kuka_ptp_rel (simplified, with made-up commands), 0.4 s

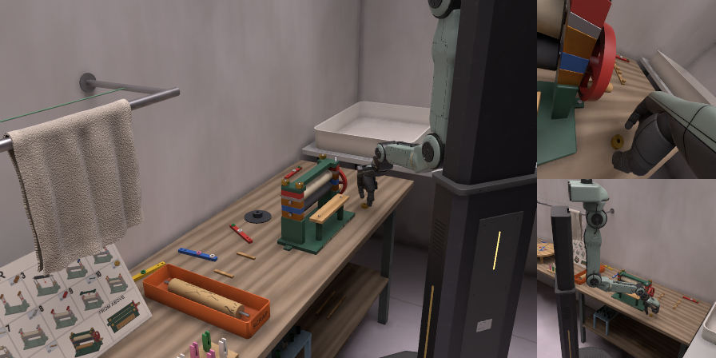R joints 4 -8 85 -2 -40 3, 510 -11 42, 0 0 -100, 100 -9 0, 31, tips 20 22 149, 20 91 150, 8 53 89, -13 48 80. Torso joints 829. Base. Camera -1041 852 866, 88 -27 -39, -31 -95 -3

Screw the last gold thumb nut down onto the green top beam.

PTP_REL {A1 -0.28, A2 1.26, A3 -4.68, A4 -0.42, A5 3.43, A6 0.62}
GRIP(24.1)
SET_thumb({thumb_x -0.2, thumb_y 5.0, thumb_z 0.0})
SET_index({index_x 0.2, index_y -3.3, index_z 0.3})
